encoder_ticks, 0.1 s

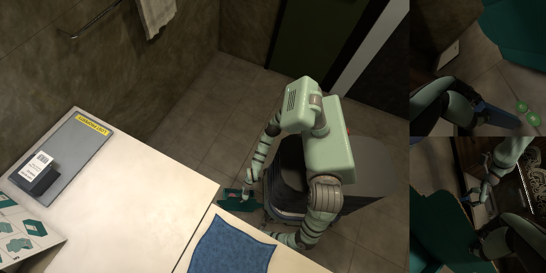R joints 47 8 -66 61 18 -26 -14, 410 101 270, 35 0 -94, 1 100 0, 0, tips 12 35 104, 17 44 105, 4 45 104. L joints 20 25 -27 52 26 -4 9, 365 296 162, -11 -2 -99, -98 17 10, 10, tips 13 -27 105, 17 -49 105, 4 -50 105. Torso joints 17. Base. Camera 561 510 1757, 6 -49 -87, -100 -9 -2
2587,2134,1295,2741,2254,1754,1883,0,12,35,104,17,44,105,4,45,104,2277,2337,1743,2635,2339,2002,2153,10,13,-27,105,17,-49,105,4,-50,105,17,0,0,2048

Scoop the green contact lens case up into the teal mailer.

2594,2110,1294,2702,2248,1771,1880,0,15,61,90,16,26,97,4,38,101,2303,2330,1717,2581,2343,2037,2151,0,15,-45,98,17,-37,101,4,-44,103,17,0,0,2048
